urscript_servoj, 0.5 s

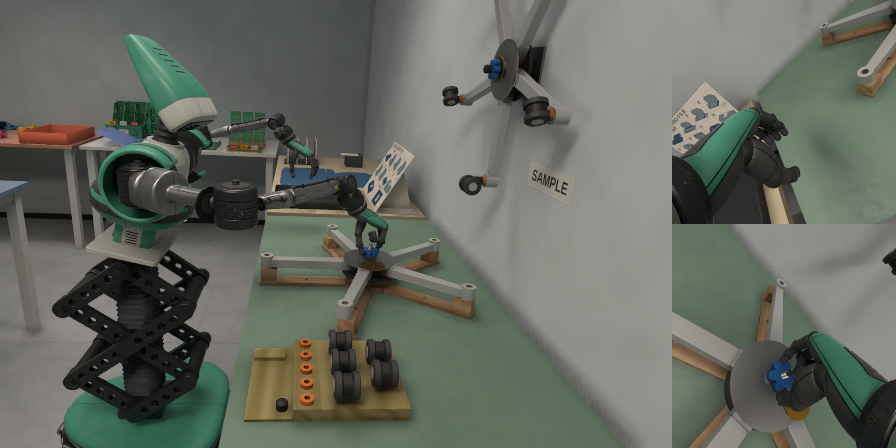R joints 103 37 -90 83 70 -59 36, 669 -114 111, 0 1 -100, 96 28 0, 25, tips 4 18 123, 19 72 126, 6 43 71, -10 41 62, -20 39 56. L joints 94 97 -64 117 89 -68 16, 475 406 206, 0 0 -100, -100 9 0, 53, tips 15 -13 125, 21 -80 126, 4 -80 125, -13 -80 121, -28 -82 109. Torso joints 171. Base. Camera 450 -1356 590, 9 95 -31, 100 -7 6
servoj([1.8006, 0.6498, -1.5702, 1.4484, 1.2299, -1.0227, 0.6205]) # right
rq_move(190) # right
set_thumb([0.004, 0.018, 0.123]) # right
set_index([0.019, 0.072, 0.126]) # right
set_middle([0.006, 0.043, 0.071]) # right
set_ring([-0.010, 0.041, 0.062]) # right
set_little([-0.020, 0.039, 0.056]) # right
servoj([1.6319, 1.6973, -1.1200, 2.0351, 1.5486, -1.1951, 0.2844]) # left
rq_move(115) # left
set_thumb([0.015, -0.013, 0.125]) # left
set_index([0.021, -0.080, 0.126]) # left
set_middle([0.004, -0.080, 0.125]) # left
set_ring([-0.013, -0.080, 0.121]) # left
set_little([-0.028, -0.082, 0.109]) # left
set_torso([0.171])
set_base([0.000, 0.000, 0.0000])

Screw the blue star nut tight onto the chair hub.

servoj([1.8469, 0.5396, -1.6328, 1.4486, 1.0086, -1.3133, 1.2797]) # right
rq_move(246) # right
set_thumb([0.016, 0.043, 0.118]) # right
set_index([0.019, 0.047, 0.118]) # right
set_middle([0.006, 0.044, 0.065]) # right
set_ring([-0.010, 0.041, 0.057]) # right
set_little([-0.021, 0.040, 0.052]) # right
servoj([1.6334, 1.6985, -1.1179, 2.0417, 1.5466, -1.1978, 0.2897]) # left
set_index([0.021, -0.081, 0.126]) # left
set_middle([0.004, -0.081, 0.125]) # left
set_little([-0.028, -0.083, 0.109]) # left
set_base([0.000, 0.000, 0.0002])
